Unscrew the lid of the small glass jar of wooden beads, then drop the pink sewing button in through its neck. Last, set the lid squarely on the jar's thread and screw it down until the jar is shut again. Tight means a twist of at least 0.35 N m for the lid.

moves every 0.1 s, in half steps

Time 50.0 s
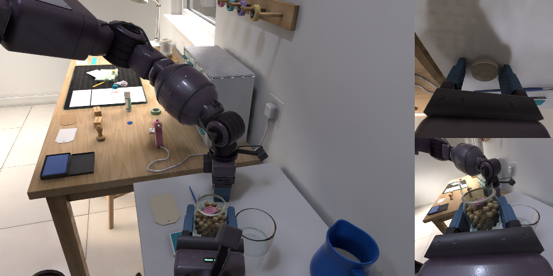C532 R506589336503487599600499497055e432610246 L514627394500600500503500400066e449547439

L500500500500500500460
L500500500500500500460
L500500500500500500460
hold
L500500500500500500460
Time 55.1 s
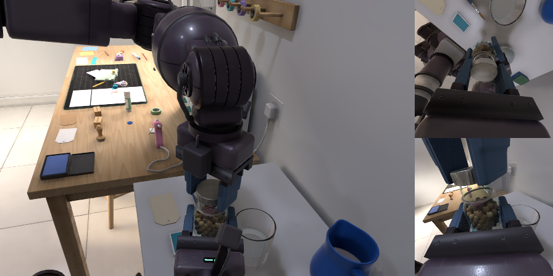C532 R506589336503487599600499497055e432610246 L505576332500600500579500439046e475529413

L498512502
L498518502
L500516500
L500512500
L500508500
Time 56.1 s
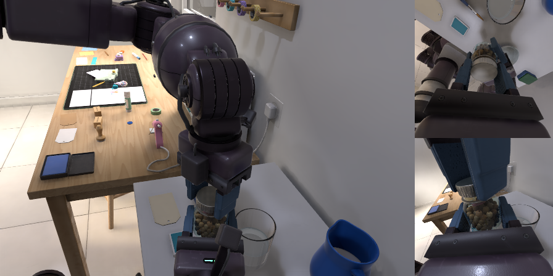C532 R507589336503488599600499497055e432610246 L505579332499600500568500427046e474531413

L498504500502596500500
L500504500500606500500
L500506500500608500500
L500506500500608500500
L500504500500606500500
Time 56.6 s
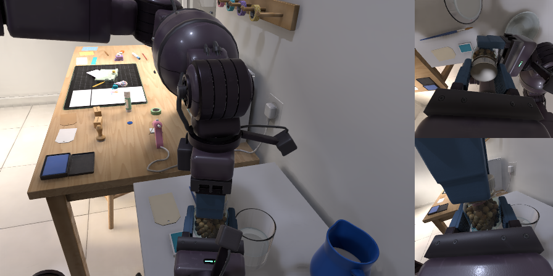C532 R507589336503487599600500497055e431610246 L505579332500600500493500400046e475527413

L498504500500606500500
L498504500500608500500
L500504498500608500500
L500506498500608502500
L498506498500608502500
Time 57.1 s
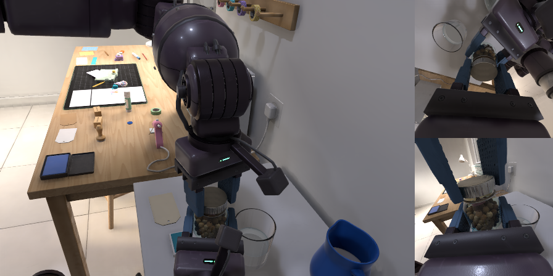C532 R506589336503487599600500497055e431610246 L506579332500600500409501457046e476523413

L498506498500608502500
L498504498500608502500
L497506496500608502500
L497506496500608502500
L496506499502608502500
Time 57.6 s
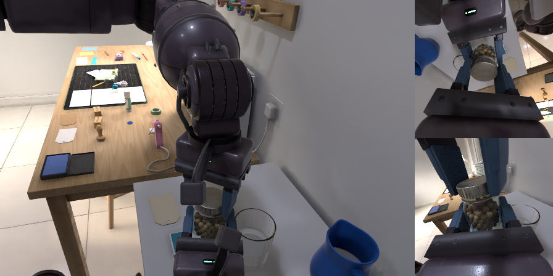C532 R506589336503487599600500497055e431610246 L506579332501600500414501551046e476520413

L496504499502608502500
L496506499502606502500
L496506499500606502500
L496506499502608502500
L496506499502608502500
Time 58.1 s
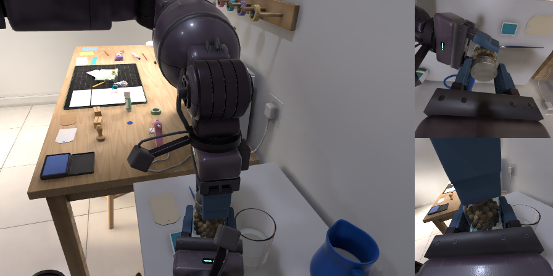C532 R506589336503487599600499497055e431610246 L506580332501600500492501600046e476518413

L496506499502604502500
L496506499502588502500
L496506501502570502500
R502498500498498502500 L496506501502556502500
L496504501502546502500
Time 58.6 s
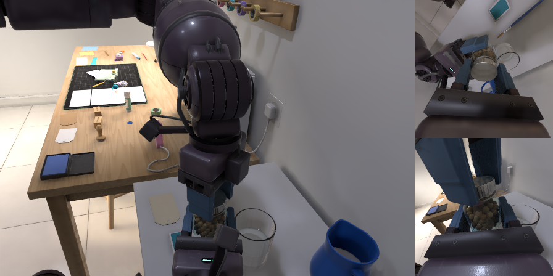C532 R506589337504487599600499496055e431610246 L506580332500600499556500583046e477516412

L496506501500530500500
hold
R500498500
hold
hold
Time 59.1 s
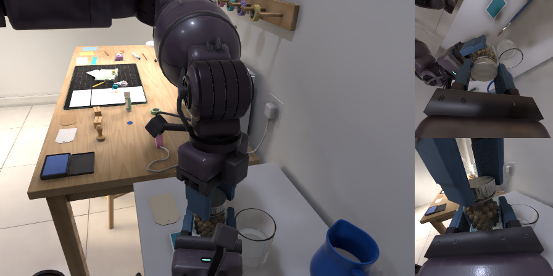C532 R506589337506488599600499494054e430610246 L506580332500600499566500575046e476516412

hold
hold
hold
hold
hold
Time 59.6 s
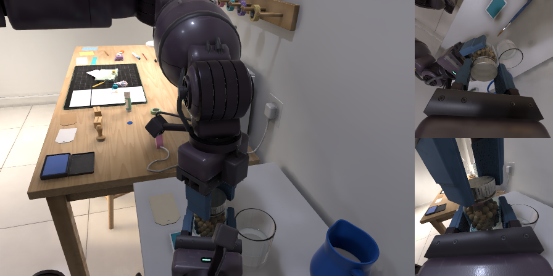C532 R506589337505488599600499494054e430610246 L506580332500600499566500575046e476516412

hold
R500498500500494502540
hold
hold
hold
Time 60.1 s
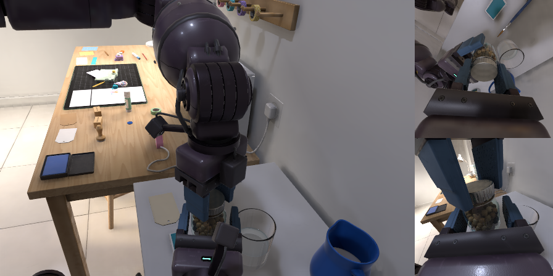C532 R506589337505488599600499495067e431610246 L505580332500600499568500573046e476517412

hold
hold
L500496502
L502494512500496500500
L500492526500490500500
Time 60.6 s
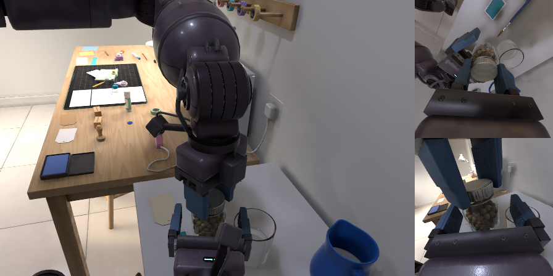C532 R506589337503488599600500497094e432610246 L505580333500600499568500573046e476516413

R500500500 L502488548500482500500
L505484568500478500500
L517484584500472502500
L531486592500470502500
L547492596502468500500
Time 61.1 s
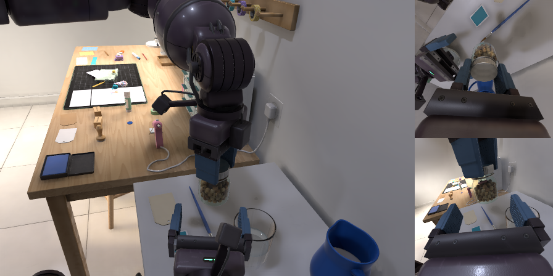C532 R506589337503488599600499497094e432610246 L508577349500600499553501585046e468513426

R500500500 L557496594502468500500
L561496594500470500500
L561498594500470500500
L559504594500468500500
L559518590500466500500
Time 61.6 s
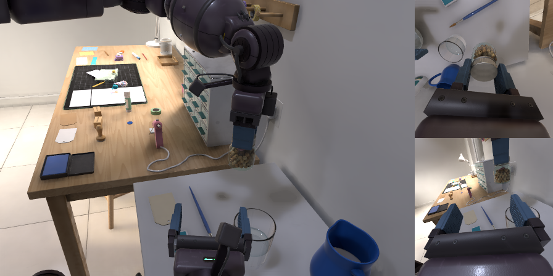C532 R506589337503488599600499497094e432610246 L524576377499600500524501597046e462513434

L556536584500464498500e497514505
L550556575502464498500
L539578557502464500500
L529596540500466500500
L521602529500468498500
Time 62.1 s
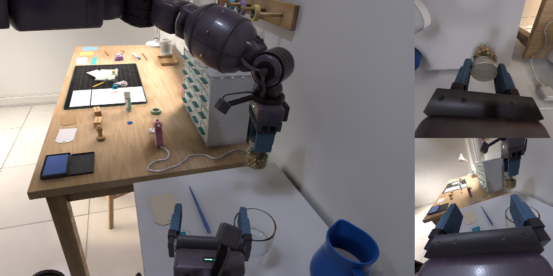C532 R506589337503488599600500497094e432610246 L536593395499600500492500600046e462522433

L516596522500472498500
L510580513500480500500
L507560505500488500500
L502538502
L500524502502498498526
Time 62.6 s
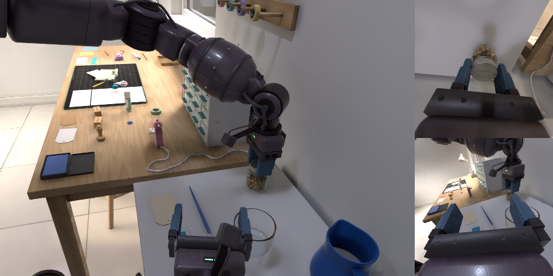C532 R507589337503488599600500497094e432610246 L538612398500600500476500597046e464533429

hold
L500504498
hold
hold
hold
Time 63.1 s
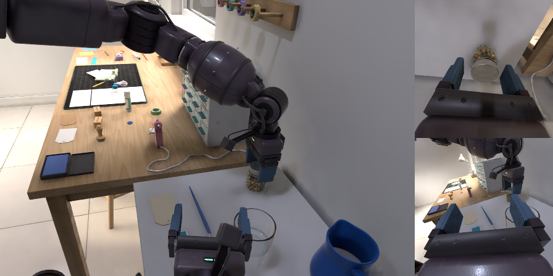C532 R507589337503488599600500497094e432610246 L538613398500600500476500597072e464534429

hold
hold
hold
hold
hold
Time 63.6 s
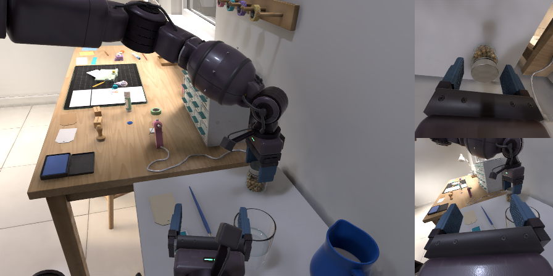C532 R506589337503488599600500497094e432610246 L538613398501600500476500597072e464534429

hold
L500492500500500498500
L500480500499500494522
L502460500502500490500
L498444500503500483500
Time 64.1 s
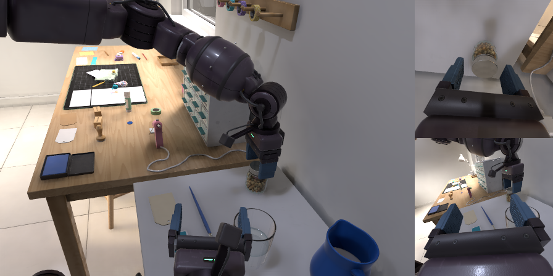C532 R506589337503488599600500497094e432610246 L538609398504600501476500597072e463531431

L483430497504500475500
L463426494504500471500
L446426490505500469500
L440432489506500471500
L444444491504500475500
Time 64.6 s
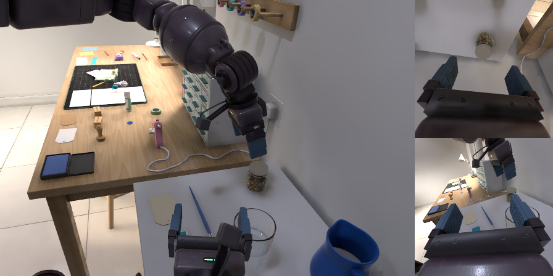C532 R506589336503488599600499497094e432610246 L528590396530595506476502597094e451518445

L454454493501500480500
L469468495502500488500
L481482497501500494500
L493492497
L498498500500500498500
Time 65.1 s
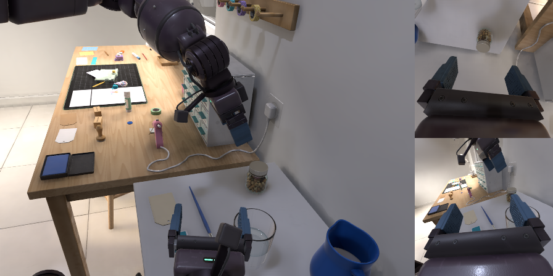C532 R506589337503488599600500497094e432610246 L521583395540591507476503597094e444514450

hold
hold
hold
hold
hold
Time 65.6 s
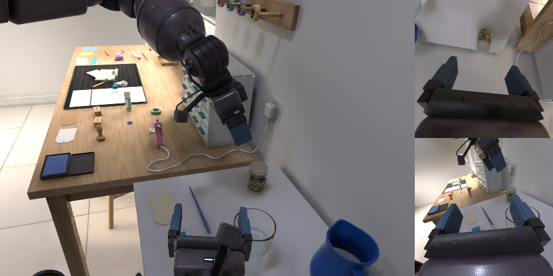C532 R506589337503488599600500497094e432610246 L521583395540591507476503597094e444514450

hold
hold
hold
